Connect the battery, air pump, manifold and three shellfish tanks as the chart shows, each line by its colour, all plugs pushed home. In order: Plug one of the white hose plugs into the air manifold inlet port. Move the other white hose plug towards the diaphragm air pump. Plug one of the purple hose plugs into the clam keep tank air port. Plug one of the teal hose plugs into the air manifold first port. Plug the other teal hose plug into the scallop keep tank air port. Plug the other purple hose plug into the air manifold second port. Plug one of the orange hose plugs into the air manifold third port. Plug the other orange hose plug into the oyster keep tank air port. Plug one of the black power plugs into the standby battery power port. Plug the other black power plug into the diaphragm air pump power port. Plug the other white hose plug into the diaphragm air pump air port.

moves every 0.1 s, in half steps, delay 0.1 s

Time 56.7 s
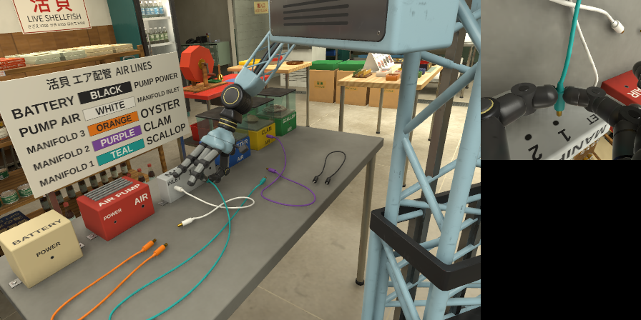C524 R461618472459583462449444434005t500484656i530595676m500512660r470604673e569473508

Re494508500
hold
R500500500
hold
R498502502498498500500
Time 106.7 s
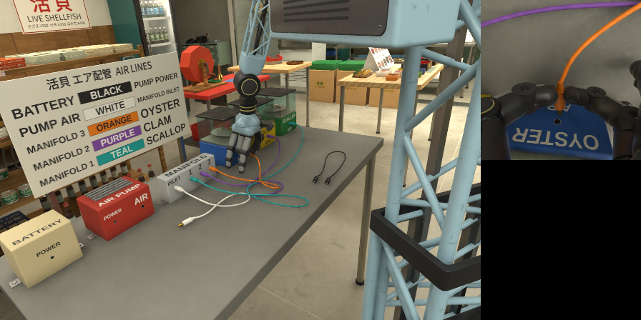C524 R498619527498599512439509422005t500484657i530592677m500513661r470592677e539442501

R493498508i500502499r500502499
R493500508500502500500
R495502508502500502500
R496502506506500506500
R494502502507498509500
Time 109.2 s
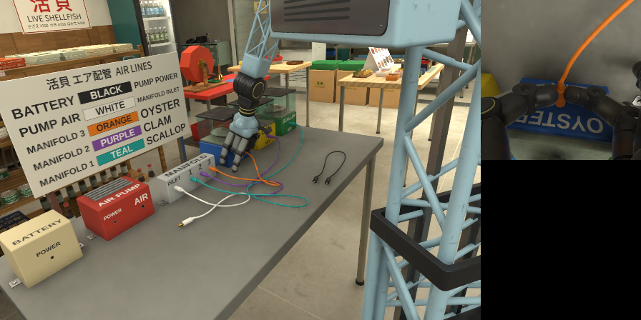C524 R493619531488596526438513423005t500485658i530595676m500513662r470595676e547445504

hold
R494498506t500512493m500479487
R498500502t500501499m500497499
Rt500499500m500501500
hold
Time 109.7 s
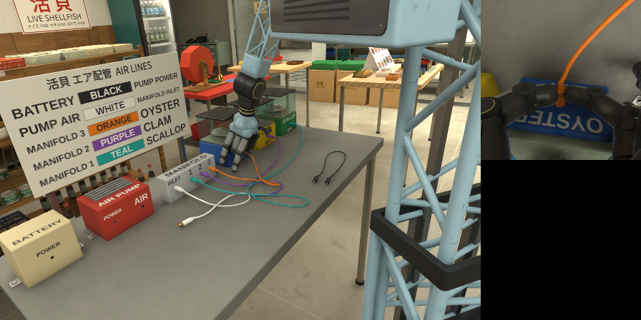C524 R493619531487596526438513423005t500484659i530595676m500513662r470595676e548446504

R500502502t500499500m500501500
Rt500499500m500501500
Rt500495500m500505500
Rt500494500i500515492m500506499r500510495
Ri500519489r500522487
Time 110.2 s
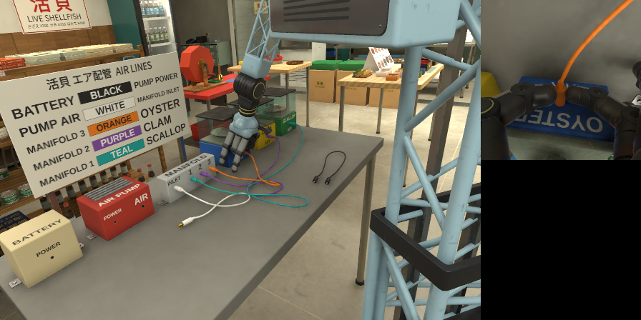C524 R493619531487596527438513423010t500482658i530595676m500516662r470595676e549446505

Rt500501500i500519489m500499499r500521487
R507490492t500499500i500516489m500501499r500517488
R518472479i500511491r500513489
R539454465i500507494r500508493
R558442450500498500500i500505496
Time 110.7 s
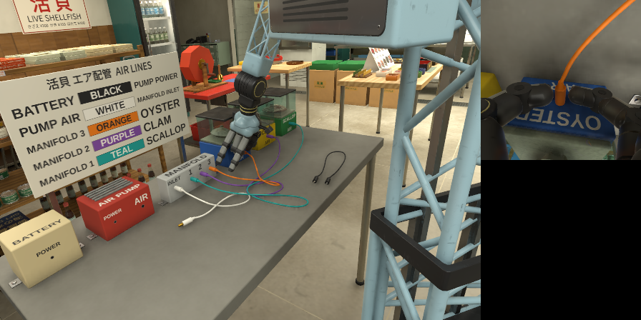C524 R494616529487596527438513423018t500479658i530620661m500520660r470620661e551444505

R570442441496484500500r500501499
R576452439492464499500
R574468443490450501500
R570484451488442499500
R565494458488438497500
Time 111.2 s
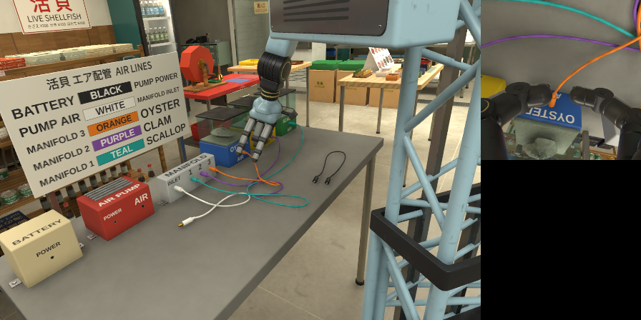C524 R514603513481597518461509408019t500478658i530624657m500520660r470624657e572427503

R557500460488436497500e501474492
R555504462488436495500e486480493
R557508462488438495500
R553510464488438493500
R551512463491436491500e414490490
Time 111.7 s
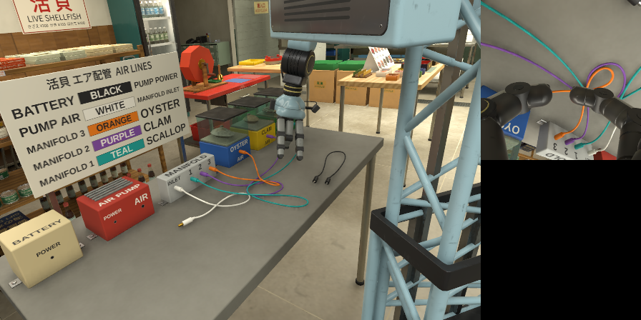C524 R528603504480598499513501401019t500478658i530625657m500520660r470624657e571422502

R553516462493436491500e409500490
R557520460493438489500e411510490
R559526458495438490500e412518490
R559530456495440488500e420528492
R551530459497448490500e444530498
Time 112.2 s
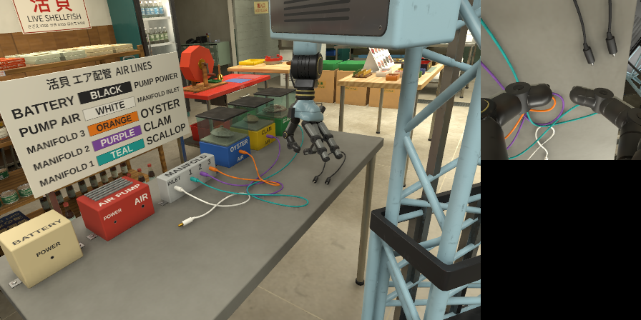C524 R543608493493599484564492424019t500478658i530625657m500520660r470624657e552423500

R542526469499460492500e460528499
R527518480500478494500
R511508493500492496500
hold
hold
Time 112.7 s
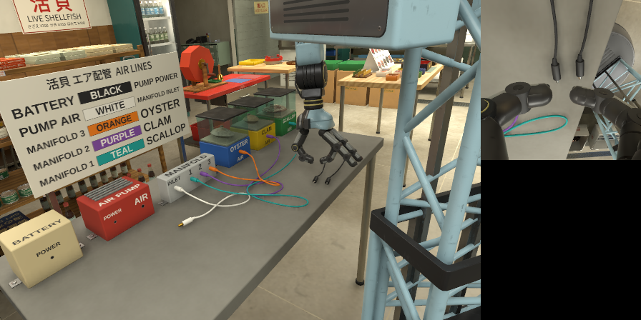C524 R553613486504598483583487447019t500478658i530625657m500520660r470624657e545429500

R500502500500498500500
R500512500500494500500
R500522500500490500500
R500534500500486500500
R500542502500484500500
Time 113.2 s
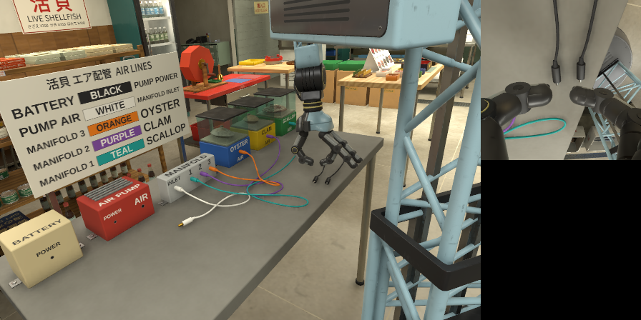C524 R553616486505598483586486450019t500478658i530625657m500520660r470624657e543431500

R500546500500486500500
R500544500500490500500
R500536502
R500526502
R494514504502500500500
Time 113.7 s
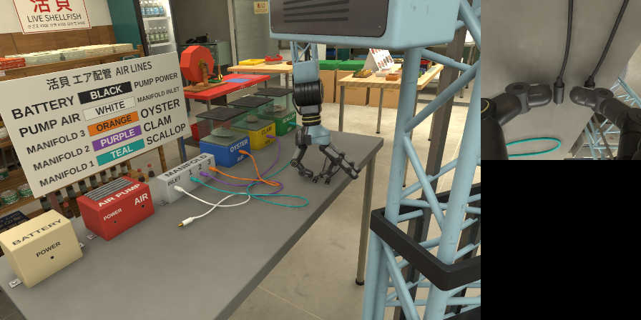C524 R553627486507598482590486460019t500478658i530625657m500520660r470624657e541443502

R488508503
R486510505
R488510503
R494510502t500499502m500498500
Rt500502502m500495500
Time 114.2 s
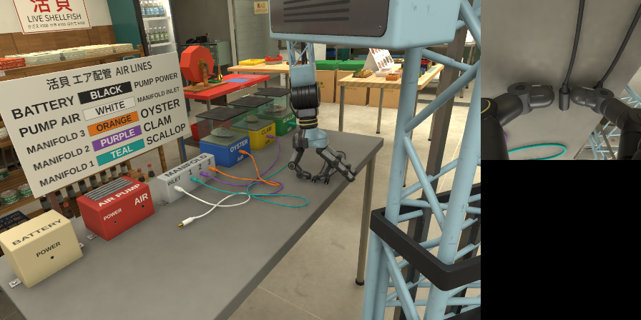C524 R550629488508598483590486460017t500481656i530625657m500521660r470624657e538445501

hold
R500508500t500502502
Rt500502502m500496501
Rm500501501
Rt500501500i500499501m500495497r500499501
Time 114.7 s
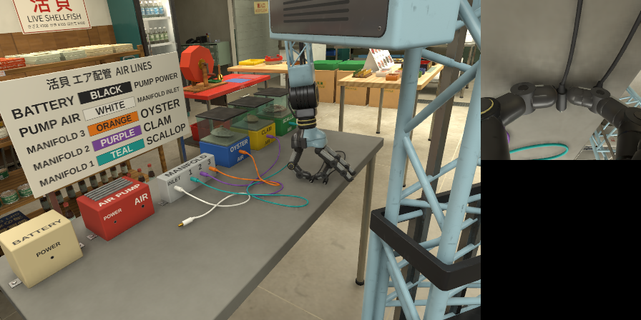C524 R550629488508598483590486460009t500484656i530625657m500516660r470624657e537445501

Rt500507495i500496504m500482489r500496504
Rt500514491i500493506m500472481r500493506
Rt500516490i500491507m500472481r500492506
Rt500517489i500491507m500471481r500492506
Rt500518489i500494505r500492506
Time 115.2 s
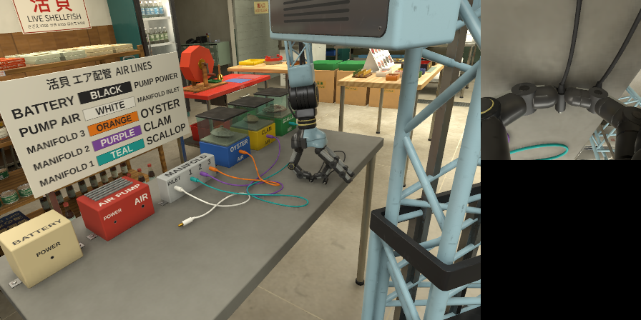C524 R550629488508598483590485460006t500485656i530614666m500514658r470617663e536445501

Ri500497502r500492505
Rr500492505
Ri500498501r500492505
R502504496i500497502r500492505
R498486494i500496502r500492505
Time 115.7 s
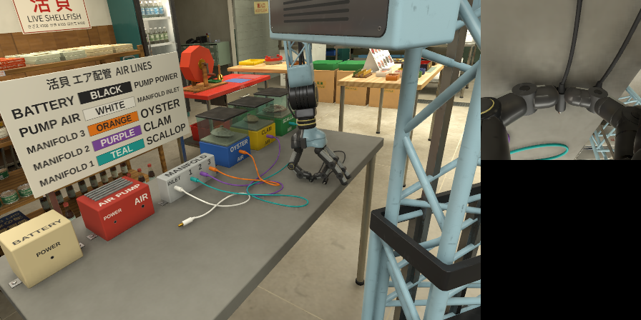C524 R550629488508598483590485460005t500485656i530608670m500514659r470605671e536445501

R491464485500504502500i500496502r500492504
R472444464500512502500t500516489m500473481r500494503
R454438439500518502500t500513492i500494503m500477486r500494503
R445442420500524500500t500510494i500492504m500482490r500493503
R440446414500526500500r500495502
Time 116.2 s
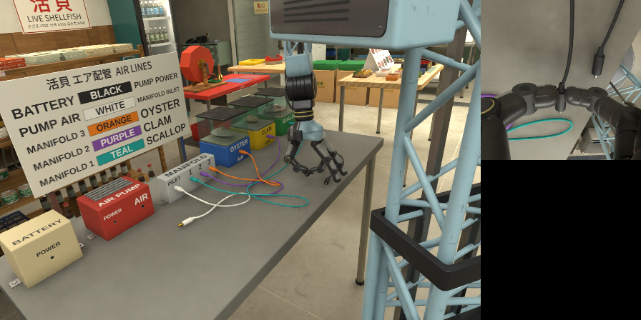C524 R544619480506598483587487453005t500485656i530603673m500514659r470596676e537435499

R436450409500528500500t500512492m500479487r500498500
R434454411500528500500t500514491i500498501m500476485r500501499e520474499
R432460409500528500500t500516489i500499500m500474482r500503499
R430466411500528500500t500518488m500471480
R426472411500528502500i500499500
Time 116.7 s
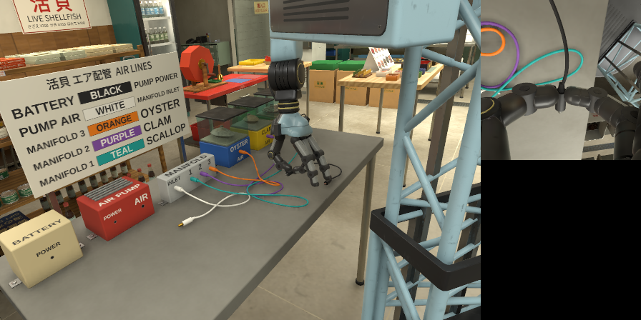C524 R527606456502599483572487432005t500485656i530595676m500514659r470592677e540426498

R424476412500528502500t500519488m500469479
R424480410500528502500
R422482412502528502500
R420486412502528502500
R420488412502528502500
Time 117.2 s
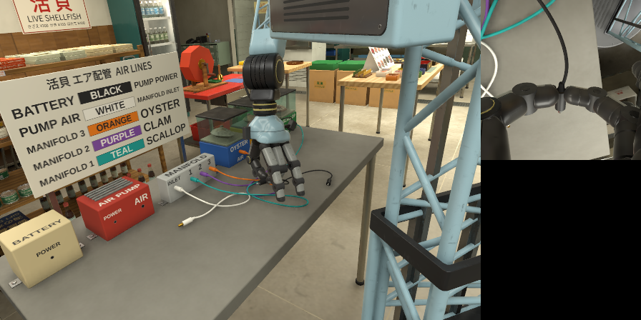C524 R506600432497599485551489415005t500485657i530594676m500513660r470594677e542436501

R418490412502528502500
R418490412502526502500
R416492412502526502500
R416494412502528500500
R416494414504528500500e416568464
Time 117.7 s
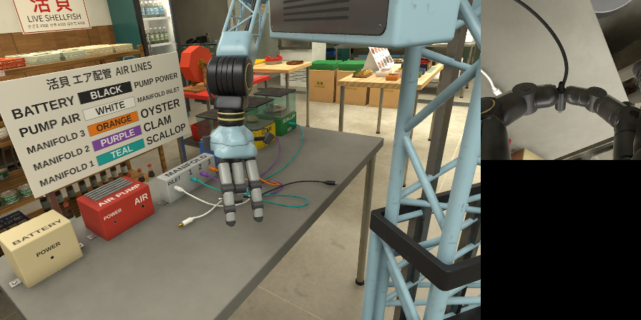C524 R484597409493599489528491404005t500485657i530594676m500513660r470594677e526453498

R414496416504528502500
R414498418504528502500
R411500420502528500500
R407502421504530500500t500520486e414546438
R403504427504532500500e420548434
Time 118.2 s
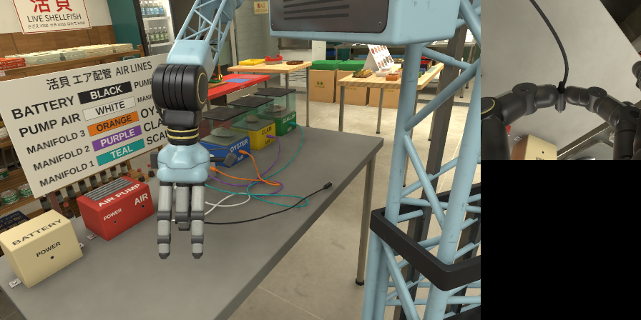C524 R458596384491599495499495400005t500485657i530594676m500513660r470594677e498471481

R400506433504532500500e423546426
R396510441506532500500e425538423
R391520452506534498500e433536425
R388526470506534498500e443534428
R390536500506532498500e458532441
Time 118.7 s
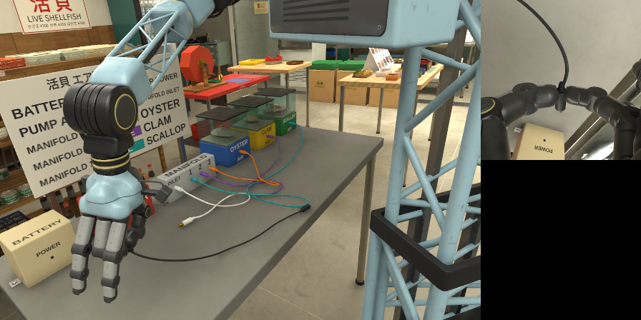C524 R431600368492600503468500405005t500485657i530594676m500514660r470594677e479482461

R394544525506530498500e469536450
R399550543506530498500e477538456
R402552549506526498500e481536459
R408552554506520500500e483534461
R418548554504514500500e486532465
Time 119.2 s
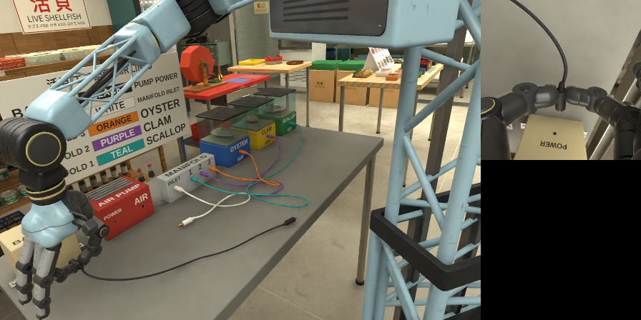C524 R406611375497599510445507417005t500485657i530594676m500514660r470594677e473490450

R436538548502508502500e492524475
R457526537e495516486
R476512522e498506496
Re502504502
R500500502t500518487m500471480
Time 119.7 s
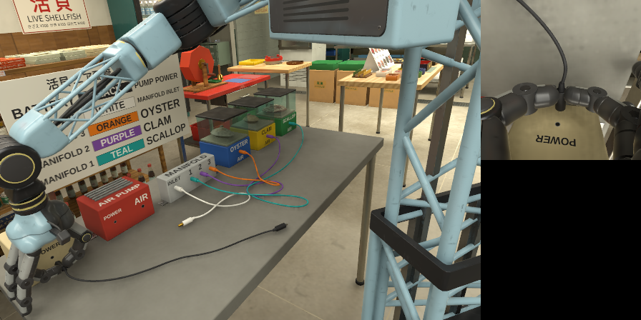C524 R391620385499599512440509421005t500485657i530594676m500514660r470594677e470496444

Rt500515489i500496501m500476484r500497501
Rt500512492i500493503m500480488r500495502
R498500504t500509494i500495502m500486492
R495500508500498502500i500500501r500499500
R493500510498498502500i500503499r500502499
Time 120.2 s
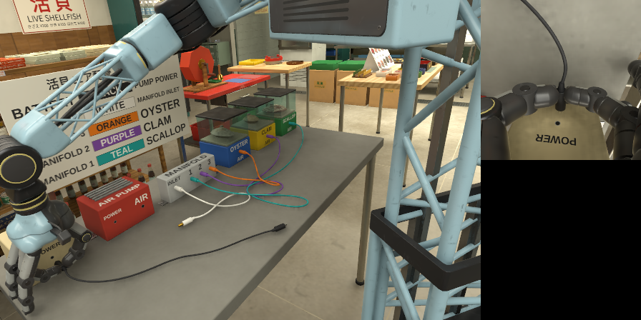C524 R391620385498599512440508421005t500485657i530589679m500514660r470590678e471496444

R493500510498498502500
R491500509498496502500i500503498r500503499
R491500509
R493500510502498504500
R494502506505500510500
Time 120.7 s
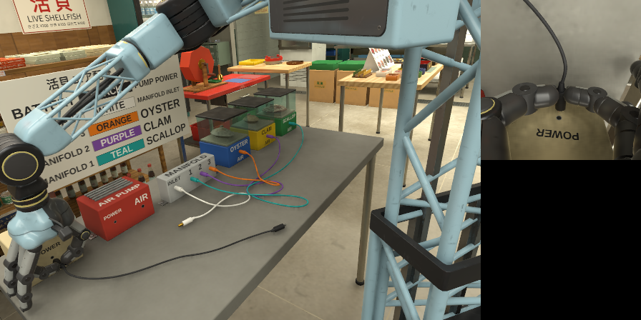C524 R388620388496599511442506419005t500485657i530593677m500514660r470593677e471495445

R496504504507500513500
R496504504507498511500
R496498504507498509500
R498492502506500506500
R498488500504500504500t500510494i500501500m500485492r500501499
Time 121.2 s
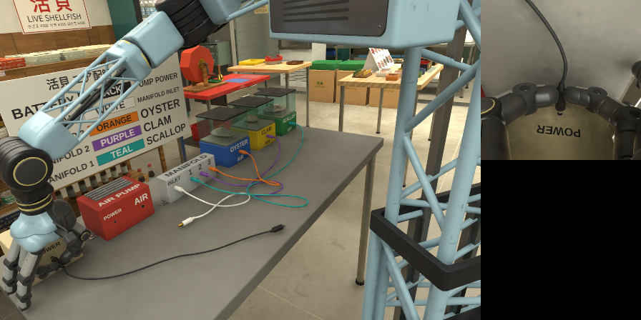C524 R387621389487598517442506419005t500485657i530594676m500514660r470593677e471493445

R498488502502500504500t500513492m500481489e502494506
R496490504t500515490m500478486e504500506
R494494506t500517488m500474483
Rt500519487m500471480
Rt500520485m500469477
